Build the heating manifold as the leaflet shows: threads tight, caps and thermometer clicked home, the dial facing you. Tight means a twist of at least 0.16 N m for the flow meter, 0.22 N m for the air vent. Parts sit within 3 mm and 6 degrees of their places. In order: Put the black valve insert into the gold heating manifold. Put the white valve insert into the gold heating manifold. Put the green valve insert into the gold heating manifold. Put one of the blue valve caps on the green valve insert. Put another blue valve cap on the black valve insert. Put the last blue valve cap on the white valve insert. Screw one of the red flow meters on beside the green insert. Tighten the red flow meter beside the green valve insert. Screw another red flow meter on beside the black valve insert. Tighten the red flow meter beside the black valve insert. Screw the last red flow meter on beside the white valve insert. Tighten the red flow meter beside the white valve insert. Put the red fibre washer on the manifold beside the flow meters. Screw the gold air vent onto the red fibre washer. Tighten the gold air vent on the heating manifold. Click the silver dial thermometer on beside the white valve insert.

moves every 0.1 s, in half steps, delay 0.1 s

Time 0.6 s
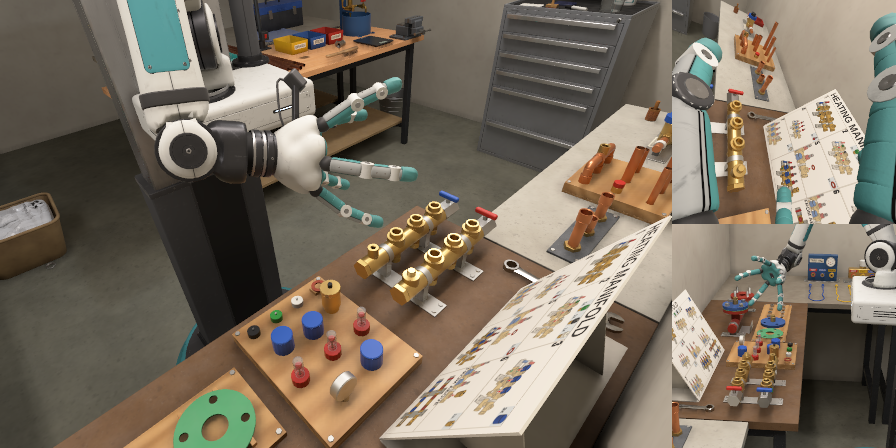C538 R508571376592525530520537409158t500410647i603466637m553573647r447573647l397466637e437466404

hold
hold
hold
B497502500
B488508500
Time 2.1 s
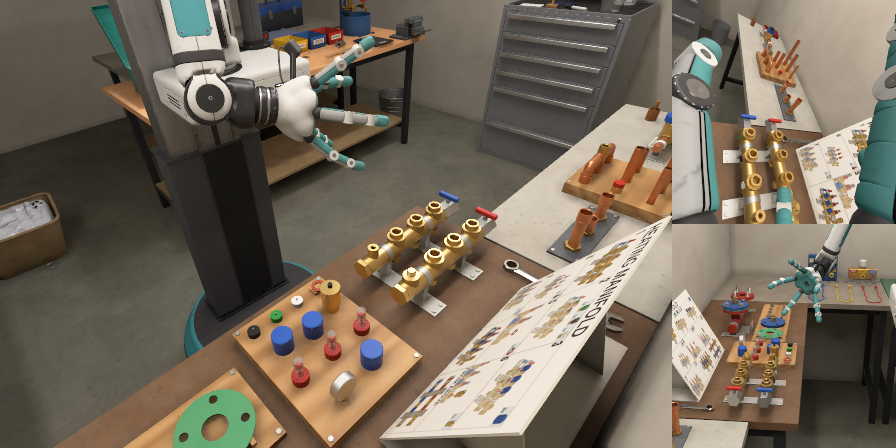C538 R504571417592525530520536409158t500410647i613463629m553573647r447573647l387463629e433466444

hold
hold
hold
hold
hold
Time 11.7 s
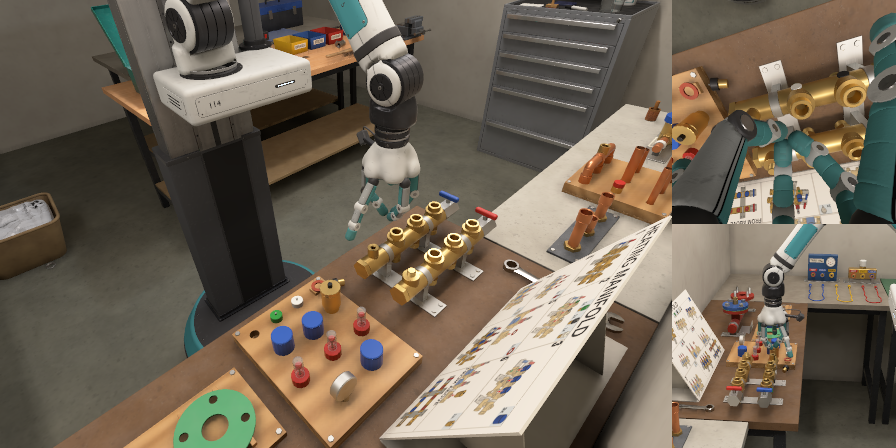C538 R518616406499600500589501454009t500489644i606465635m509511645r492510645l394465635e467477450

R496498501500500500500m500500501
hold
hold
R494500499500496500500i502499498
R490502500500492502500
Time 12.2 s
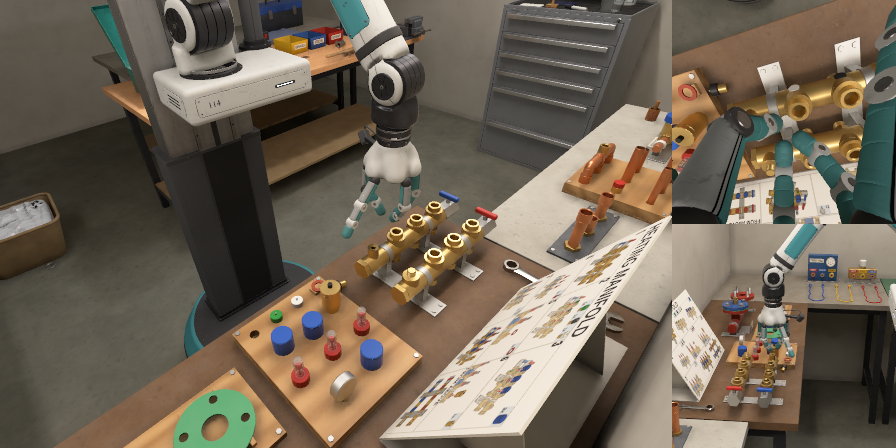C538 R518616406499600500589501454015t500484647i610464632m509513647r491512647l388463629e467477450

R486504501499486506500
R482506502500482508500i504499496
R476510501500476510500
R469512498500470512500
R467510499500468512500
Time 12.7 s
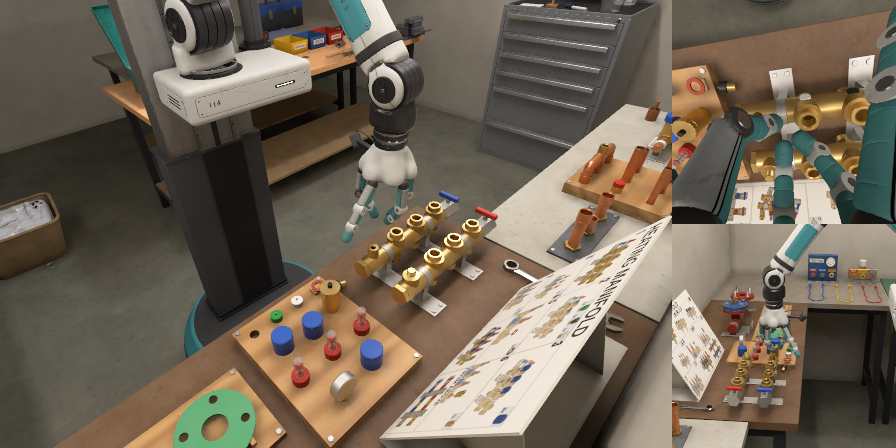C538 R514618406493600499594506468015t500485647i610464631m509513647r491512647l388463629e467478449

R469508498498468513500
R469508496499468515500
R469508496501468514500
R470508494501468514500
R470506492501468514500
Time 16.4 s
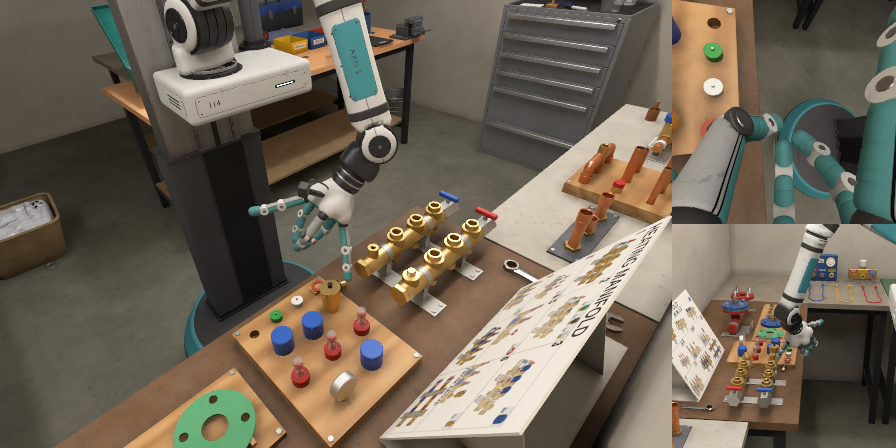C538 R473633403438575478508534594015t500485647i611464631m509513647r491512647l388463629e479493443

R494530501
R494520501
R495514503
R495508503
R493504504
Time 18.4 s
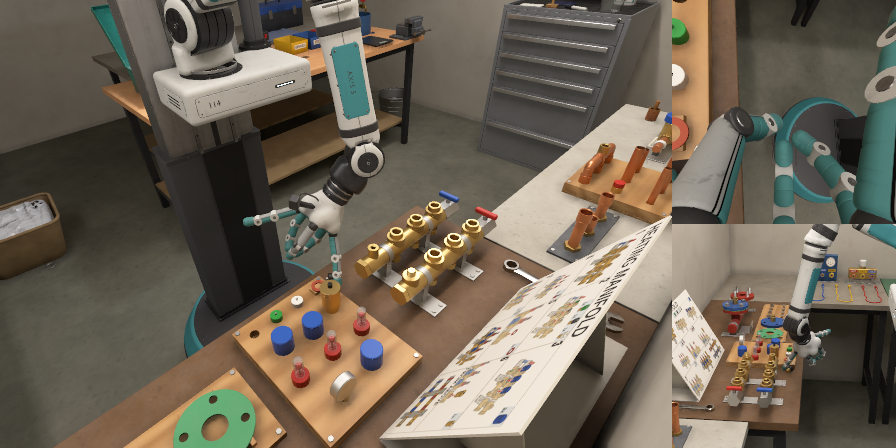C538 R468641408438575478508534594015t500485647i611464631m509513647r491512647l387463629e481497441

R493498507
R494500509
R494500509
R494498509
R496498509
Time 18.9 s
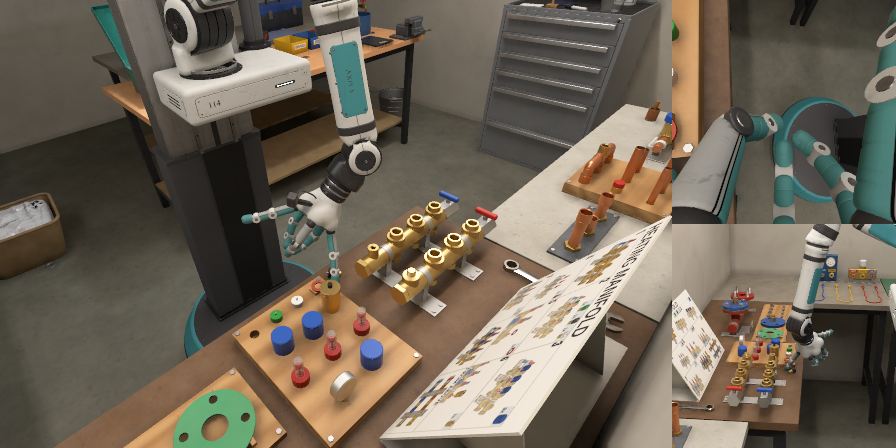C538 R466641410438575478508534594015t500485647i611464631m509513647r491512647l388463629e481497442

R496498509
R495498507
R495500505
R496500503
hold
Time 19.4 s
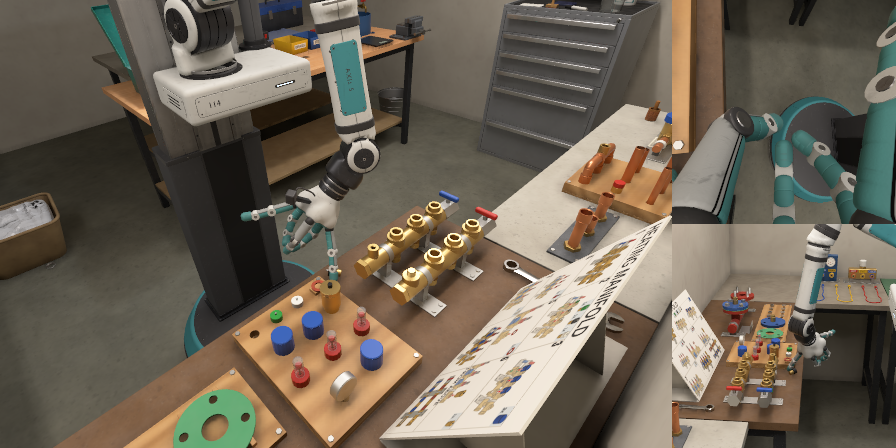C538 R466641412438575478508534594015t500485647i611464631m509513647r491512647l387463629e482496443

R498498500
hold
R496498503
R495498505
R493498507
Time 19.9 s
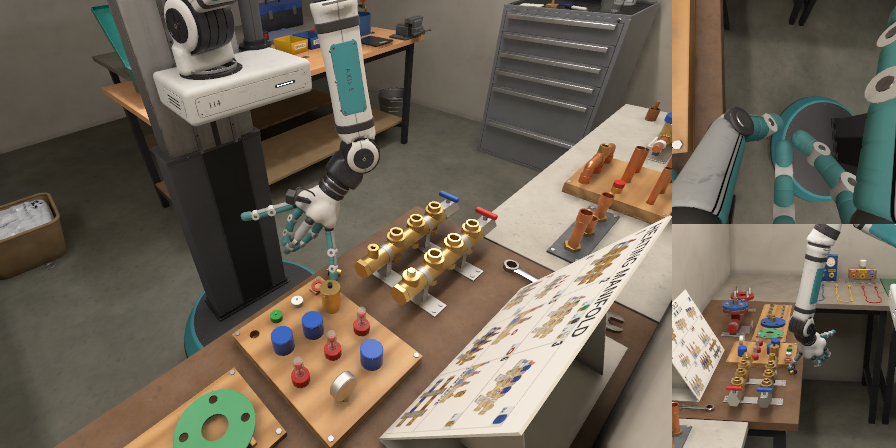C538 R466641413438575478508534594015t500485647i611464631m509513647r491512647l387463629e482496443

R494498509
R494500509
R494500509
R496498509
R498498509
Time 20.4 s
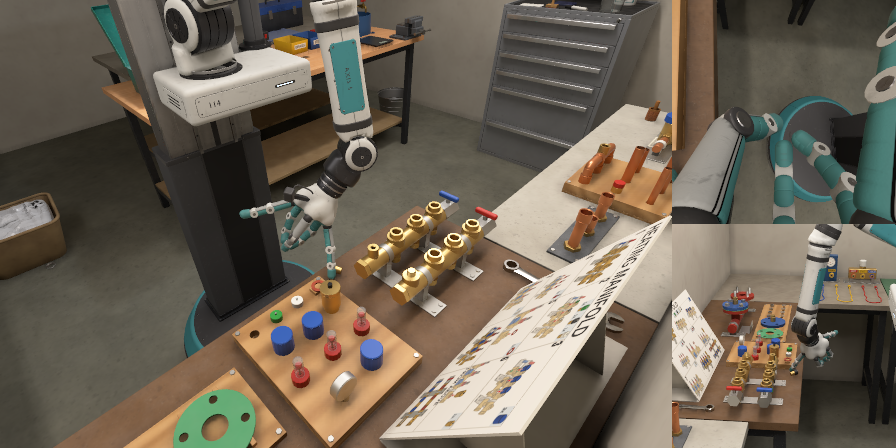C538 R465642415438575478508534594015t500485647i611464631m509513647r491512647l388463629e482496444

R498498509
R498498509
R498498509
R498500509
R498500511
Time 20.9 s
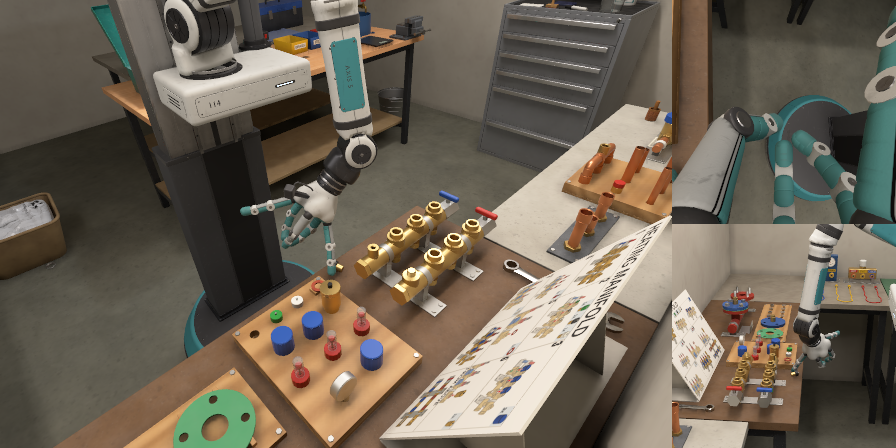C538 R465641417438575478508534594015t500485647i611464631m509513647r491512647l388463629e483495445

R498498511
hold
hold
hold
hold
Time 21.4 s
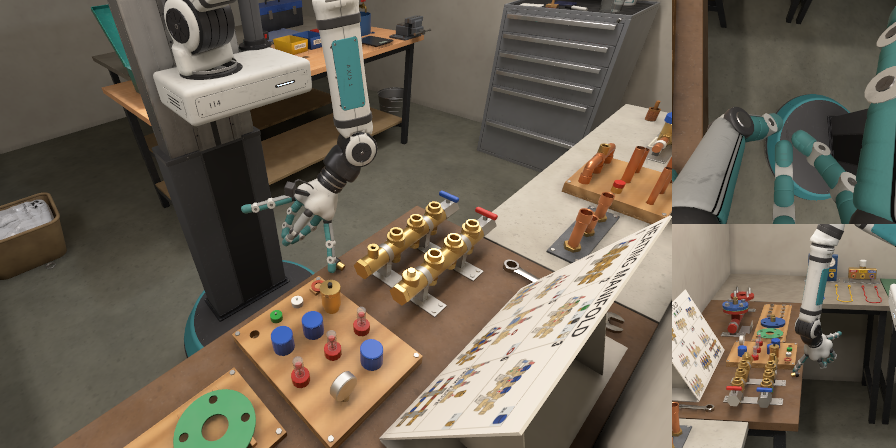C538 R465641419438575478508534594015t500485647i611464631m509513647r491512647l388463629e483495446

hold
hold
hold
R495492497
R494480493
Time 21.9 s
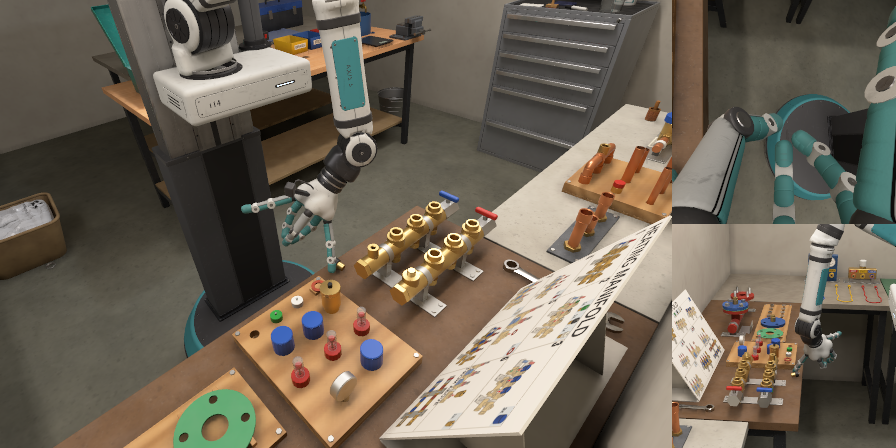C538 R465641419438575478508534594015t500485647i611464631m509513647r491512647l388463629e483495446

R499458494
R503442495500500498500
R509448496500508490500
R513464493499516484500
R516476490499522478500
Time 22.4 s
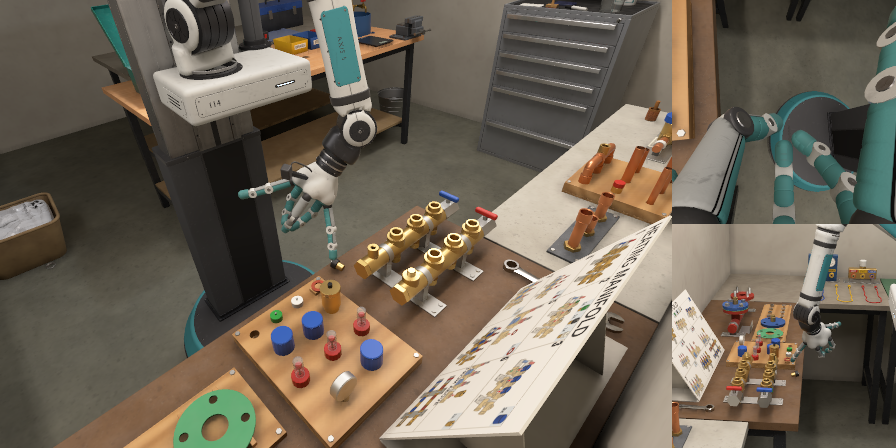C538 R466630417441578480513534593015t500485647i611464631m509513647r491512647l388463629e477486449

R522480489501526473500
R522482487501526473500
R524482487499526474500
R524482489498526472500
R524482489498524472500
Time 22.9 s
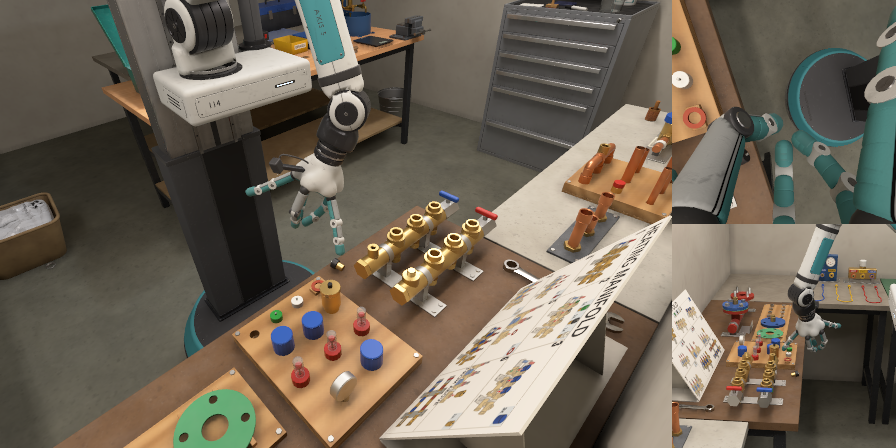C538 R474625415458590492542527586015t500485647i611464631m509513647r491512647l388463629e467478449

R522484489501524473500
R524484489501526473500
R524482487498526472500
R522482489498526472500
R523484491501524473500
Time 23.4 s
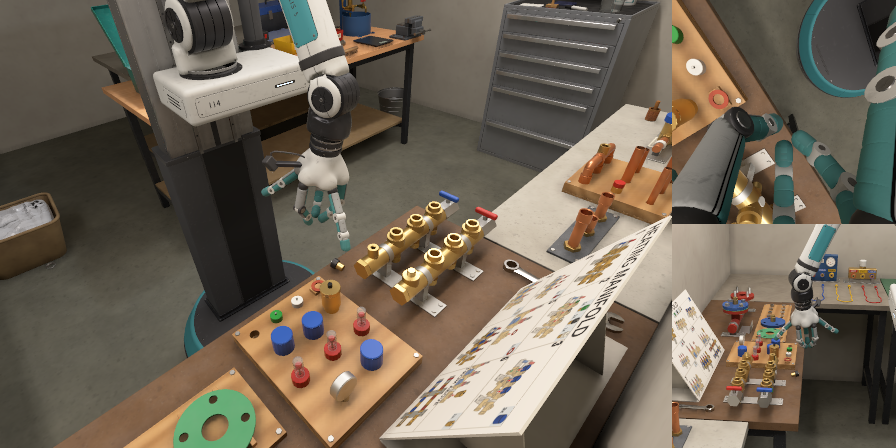C538 R482621412482598498567514573015t500485647i611464631m509513647r491512647l388463629e458472450

R523486491501522475500
R517488492500518480500
R509490494499514486500
hold
hold
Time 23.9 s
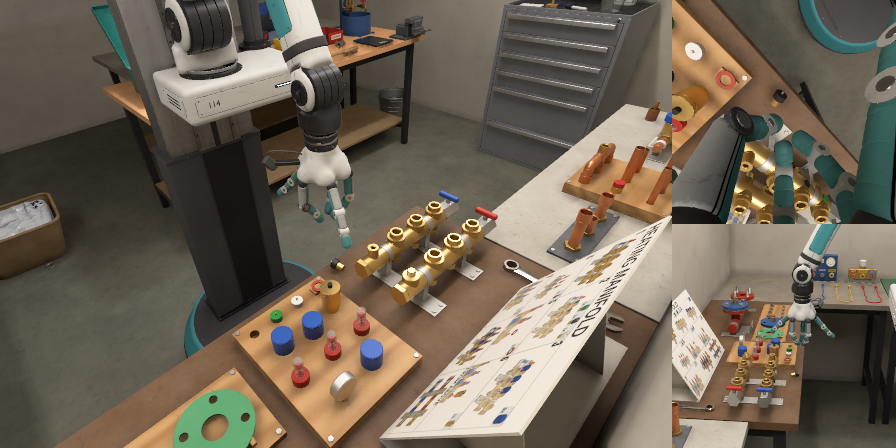C538 R487618410500600500580500560015t500485647i611464631m509513647r491512647l388463629e453469450

hold
Rt500496501i502499498m502503501r498503501l501500501
Rt500478506i496501503m512517506r487518506l507502506
Rt500456506i485505510m528539506r472539506l517506512
Rt500443502i479507513m537551500r463551500l523508515
Rt500451495i482506509m532544494r468544494l520507511
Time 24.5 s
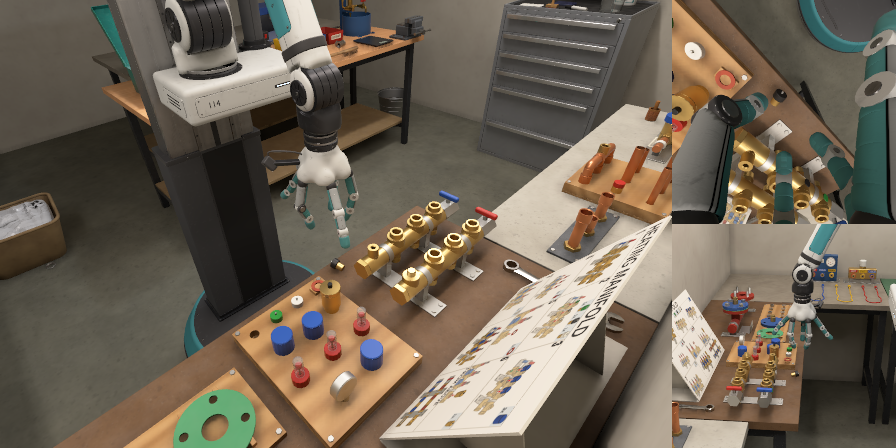C538 R487618410500600500580500560077t500452653i599468640m527537654r473537654l398467638e453469450

Rt500467493
Rl506502503
hold
hold
Rt500501500
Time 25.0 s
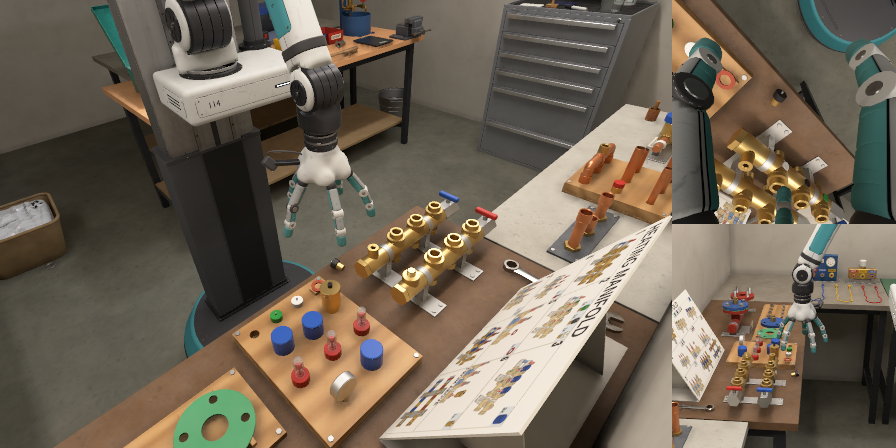C538 R487618410500600500580500560158t500409647i585472646m553572647r447572647l414472646e453469450

R498500500t500505500i496501500m498498500r502498500l504501500
Rt500509500i493502500m496495500r504495500l507502500
R498502500t500510500i491503500m494492500r506492500l509503500
R498502500t500510500i490503500m494492500r506492500l509503500
R498504500t500508500i490503500m494492500r506492500l510503500
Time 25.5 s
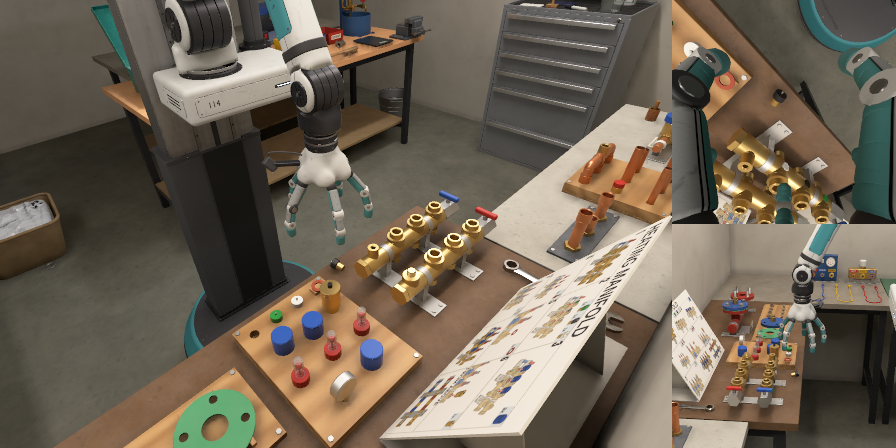C538 R487619410500600500580500560145t500420647i577475647m547565647r453566647l423475647e453469450

R498504500500500498500t500506500i490503500m494492500r506492500l510503500
R498506500t500505500i490504500m494492500r506491500l510503500
R498506500t500505500i489504500m494492500r506491500l510503500
R498508500t500506500i489504500m494492500r506491500l510503500
R498508500t500507500i489503500m494491500r506491500l511503500
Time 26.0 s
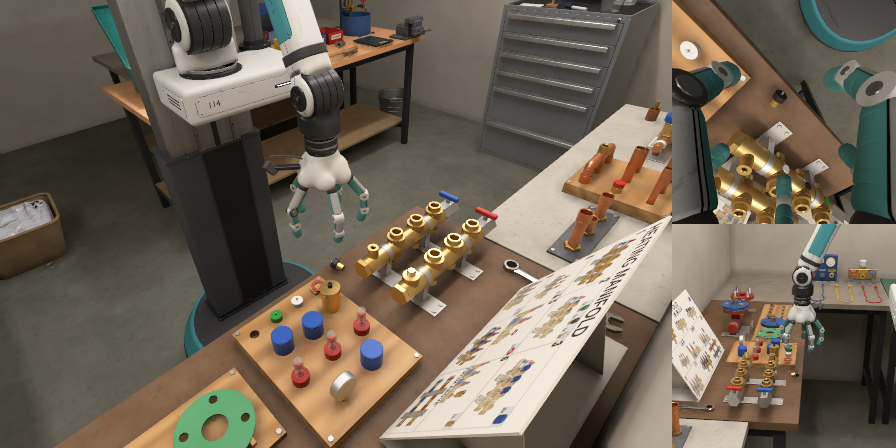C538 R487621410500600500580500560118t500430647i561480647m538553647r462553647l438480647e454470449

R498510500t500508500i489503500m494491500r507491500l511504500
R498512500t500508500i489504500m494491500r507491500l511504500
R498512500t500509500i489504500m493491500r507491500l511504500
R498512500t500509500i490503500m493491500r507491500l510503500
R496512503t500509500i495501500m497495500r503495500l505502500
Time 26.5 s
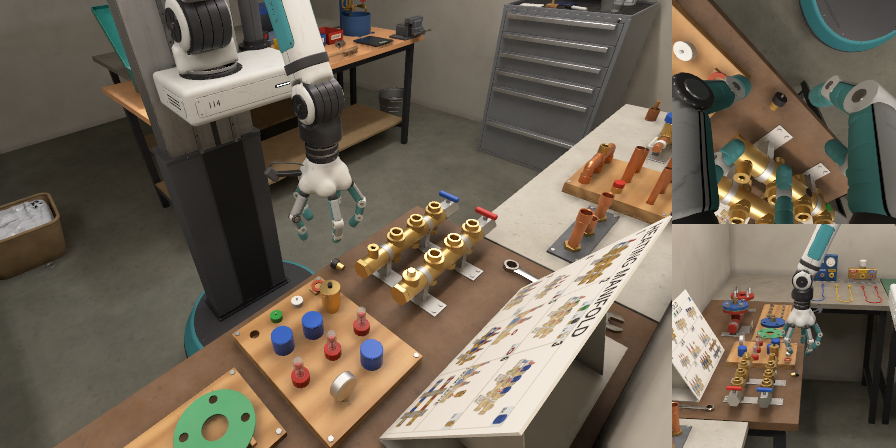C538 R487624410500600500580500560087t500443647i545486647m529540647r471539647l454485647e456472447

R498514502t500509500i497501500m497495500r503496500l504501500
R498514500t500510500
R498512500t500506500
R498510500t500502499i498501499m498498499r501498499l503501499
R498510500t500502500i499500500m499500500r500500499l501500500
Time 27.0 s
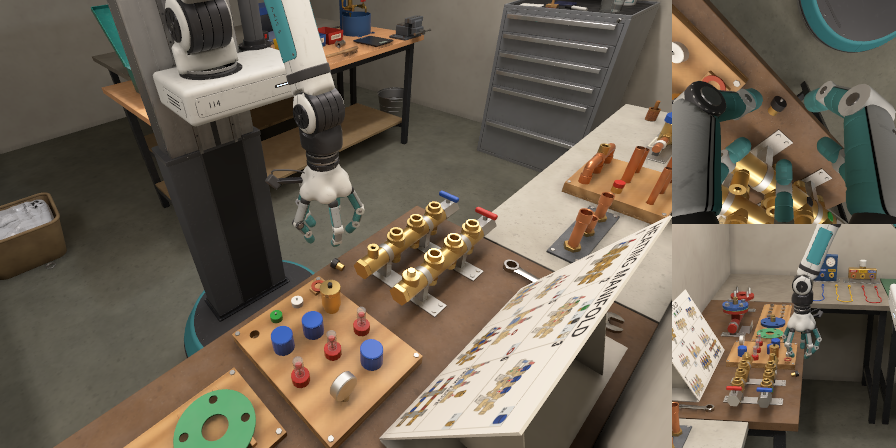C538 R487628410500600500580500560070t500456647i540487647m525534647r475534647l460487647e458474445

R498508500t500502500
R498508500t500502500
R498508500
R496506501
R496504501
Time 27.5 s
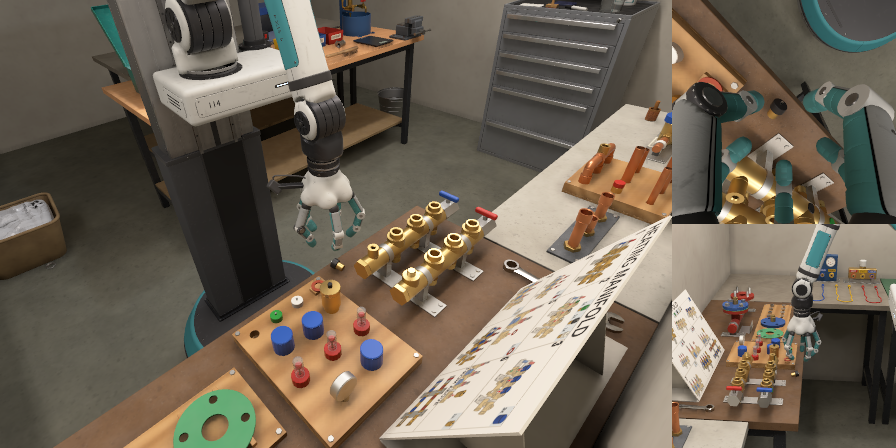C538 R488631410500600500580500560068t500458647i540487647m524534647r475534646l460487647e459476443

R498504500
R498504500
hold
hold
R498500500
hold
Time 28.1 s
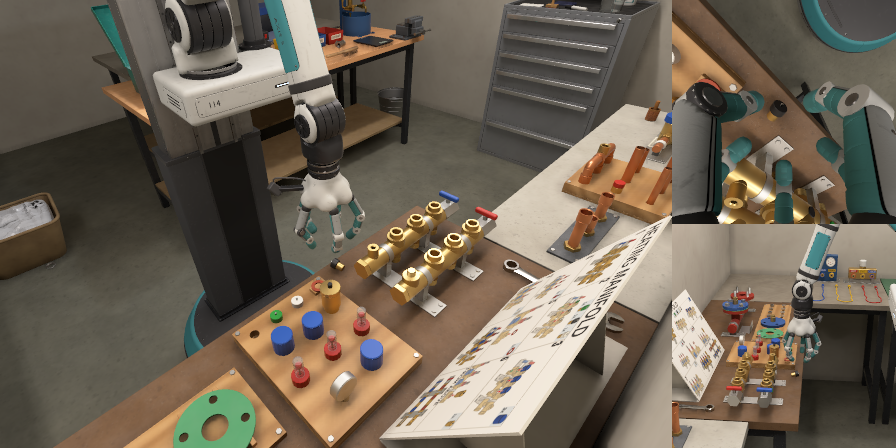C538 R488632410500600500580500560068t500458647i540487647m524534647r475534646l460487647e460477442

hold
hold
R494516501500496500500
R492534500500494500500
R494546499500494500500
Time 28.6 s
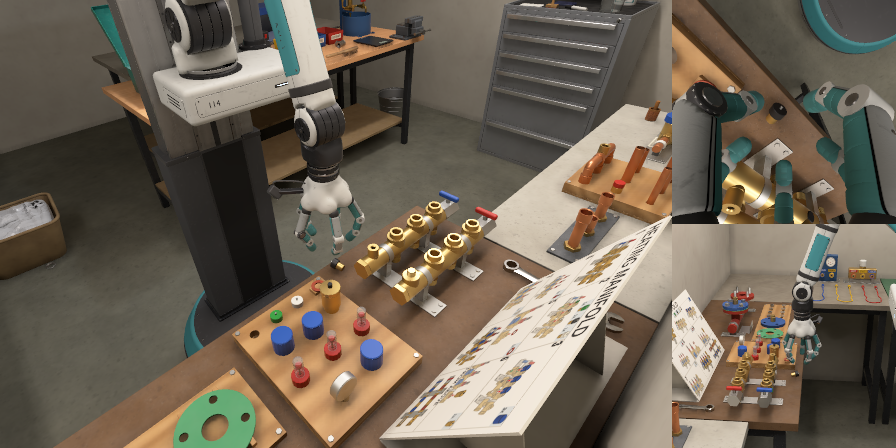C538 R487635410500600500579500562068t500458647i540487647m524534647r475534646l460487647e460478441

R498550498
R498552500
R496548501
R498536500
R498522500
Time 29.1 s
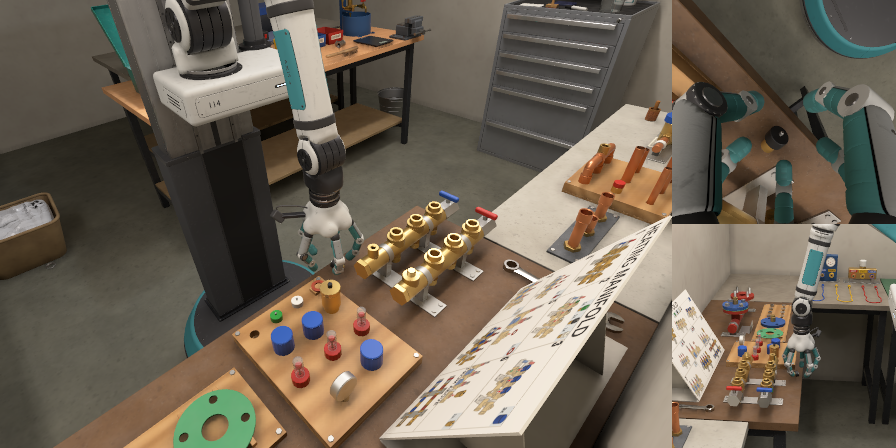C538 R487649410500600500578500563068t500458647i540487647m524534647r475534646l460487647e466488434

R498508500
hold
R498498500
Rt500504500i497501500m498496500r502498501l504502500
Rt500505500i495502500m497495500r502497501l505502500
Rt500505500m497495500r503496500l505502500
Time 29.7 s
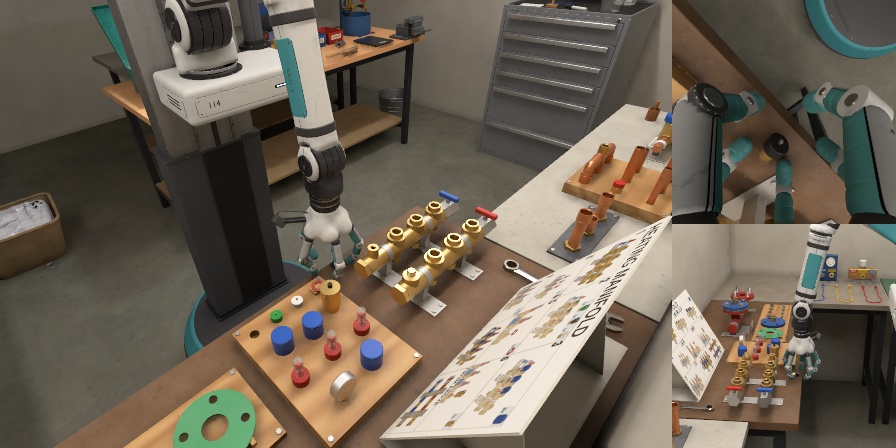C538 R487651410500600500578500563065t500460647i538487647m524533647r476534647l462488647e467491433

Rt500505500i495502500m496495500r503495500l506502500
Rt500505500i495502500m496495500r503495500l506502500
Rt500505500i495502500m496495500r503496500l506502500
Rt500505500i495502500m496495500r504495500l506502500
Rt500505500i495501500m496495500r504495500l506502500
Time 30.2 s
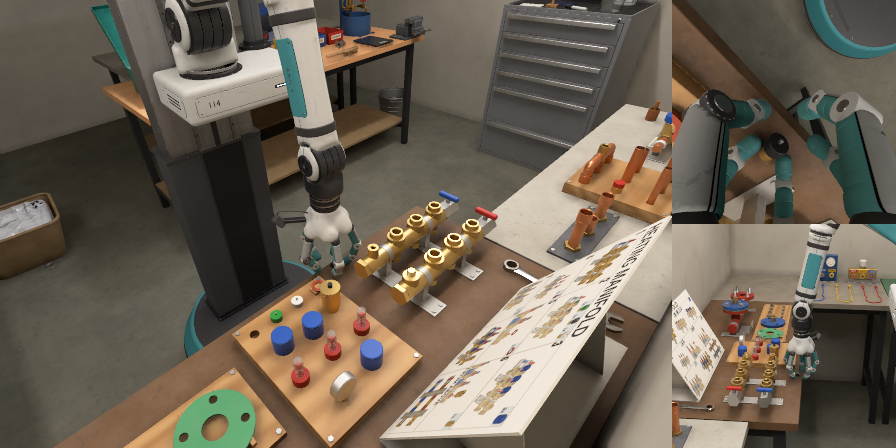C538 R487651410500600500578500563048t500468647i531490647m518525647r480527647l470490647e467491433

Rt500505500i495501500m496495500r503495500l506502500
Rt500505500i495501500m496494500r504495500l506502500
Rt500505500i495502500m496494500r504495500l506502500
Rt500505500i495502500m496494499r504495499l506502499
Rt500505500i495502500m496494499r500499499l501501499
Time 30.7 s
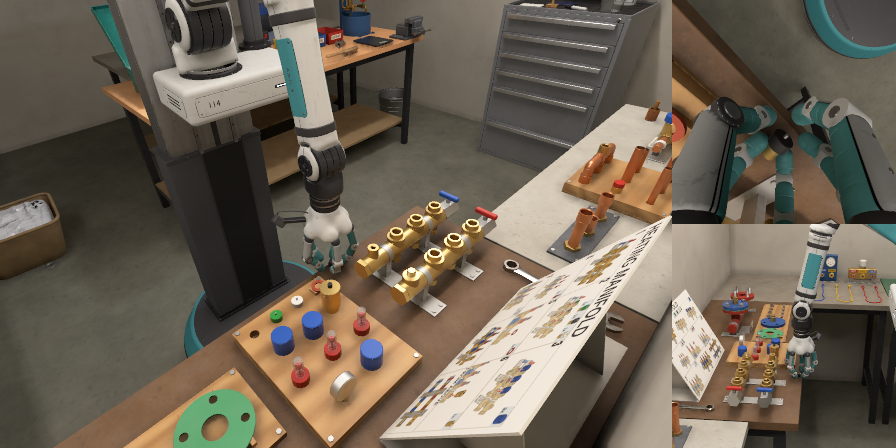C538 R487651410500600500578500563031t500476647i524492647m512517648r486521647l478492648e467491433

Rt500505500i495502500m496495499
Rt500505500i495502500m497495500
Rt500505500i495502500m497495500r499500500
Rt500505500i494502500m500500499
Rt500505500i494502500
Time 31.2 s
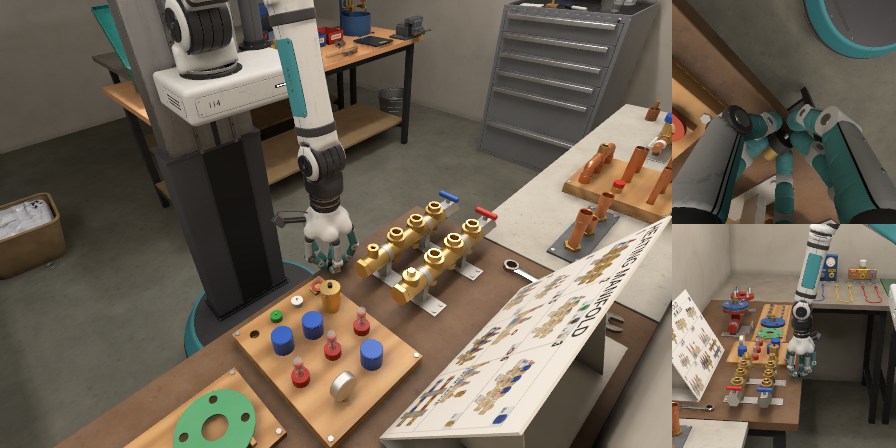C538 R487651410500600500578500563021t500484647i517495647m508511647r485522647l478492647e467491433

Rt500505500i494502500
Rt500506500i494502500
Rt500500499i494502500
Rt500499499i492502501
Rt500505498i492502498m498498499r503495498l504501499
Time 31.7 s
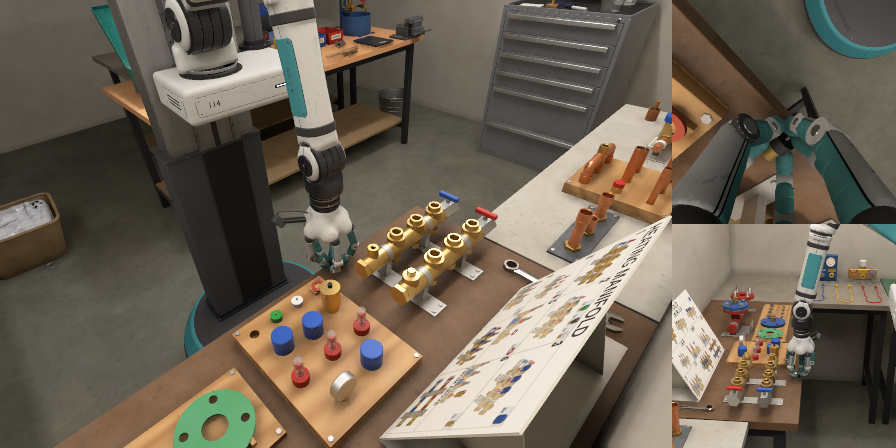C538 R487651410500600500578500563021t500487647i510497649m509513646r484523647l478493647e467491433

Rt500510496i489503491m495493495r506490495l510503495
Rt500511495i489503489m494491494r507489494l511504494
Rm495493495r508489494l509504495
Ri489501493r508488494
Rm494493496l509503496
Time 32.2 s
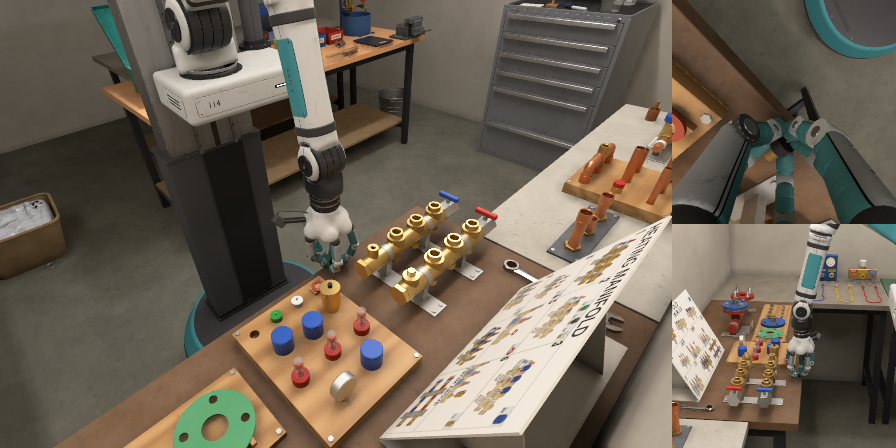C538 R487651410500600500578500563017t500490646i508499646m508511645r485522647l481494646e467491433

hold
Rt500509495i489502493m494493495
Rm493493494r508487493l510503495
R498494500t500510495i488502493m493492494r508486493l510504495
R498486500
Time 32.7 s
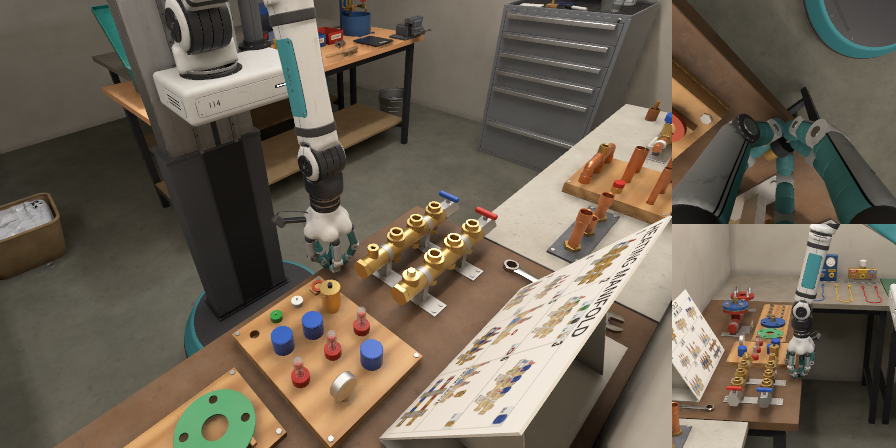C538 R487651410500600500578500563017t500490646i508499646m508511645r485522647l481494646e467491433

R498480500l511504494
R496476501t500510494i488502492m493492494
R496466501
R498450500t500511494m492491494l512504494
R498436500m492491493r509485492
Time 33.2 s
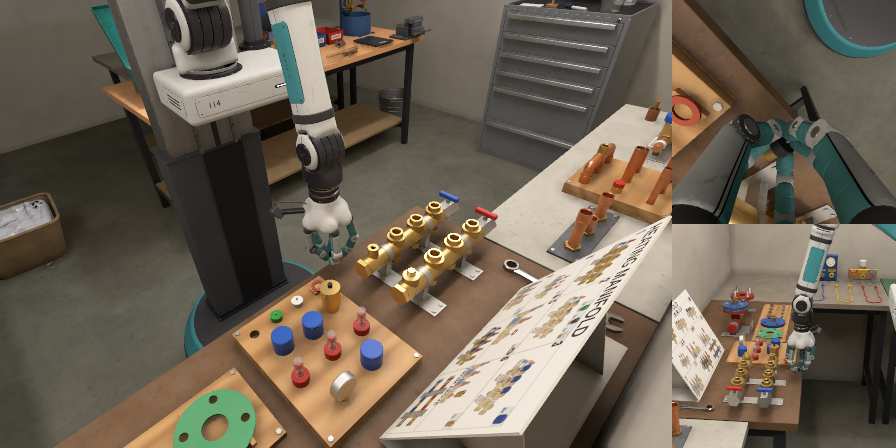C538 R487644410500600500578500563017t500491646i508500646m508511645r485522647l481494646e465486436

R498428500i488502492l512505493
R498424500i487502492m491491493
R498424500
R496426501
R498426500
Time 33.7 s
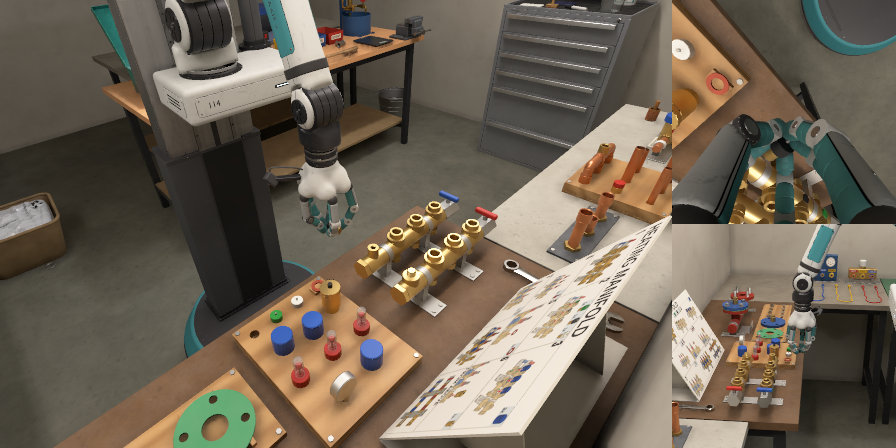C538 R487624410500600500578500563017t500491646i508500646m507511645r485522647l481494646e456473446

R498434500
R498446500i488501493
R498466500
R498484500
hold
